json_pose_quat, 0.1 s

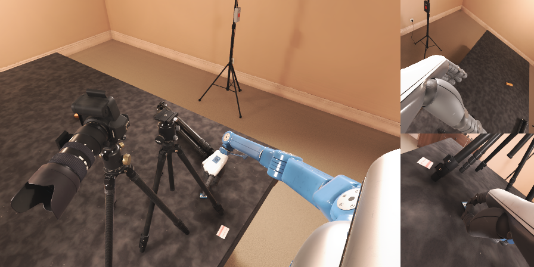R 671 -592 801, 1 15 -99, 18 97 15, 0, tips 47 111 134, 41 156 172, 7 57 91, -14 54 84, -31 53 78. L 811 249 1698, 31 -77 -56, -72 -58 39, 136, tips 21 15 175, 30 -148 177, 6 -149 178, -18 -150 173, -40 -147 146. Camera 202 214 1980, 43 -62 -65, -81 -58 1
{"right": {"position": [0.671, -0.592, 0.801], "rotation": [0.000, -0.093, -0.993, -0.076], "gripper": 0.000, "thumb": [0.047, 0.111, 0.134], "index": [0.041, 0.156, 0.172], "middle": [0.007, 0.057, 0.091], "ring": [-0.014, 0.054, 0.084], "little": [-0.031, 0.053, 0.078]}, "left": {"position": [0.811, 0.249, 1.698], "rotation": [0.349, 0.830, -0.301, 0.313], "gripper": 0.136, "thumb": [0.021, 0.015, 0.175], "index": [0.030, -0.148, 0.177], "middle": [0.006, -0.149, 0.178], "ring": [-0.018, -0.150, 0.173], "little": [-0.040, -0.147, 0.146]}}

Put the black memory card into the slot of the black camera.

{"right": {"position": [0.672, -0.594, 0.800], "rotation": [0.000, -0.093, -0.993, -0.067], "index": [0.040, 0.151, 0.174]}, "left": {"position": [0.812, 0.249, 1.698]}}
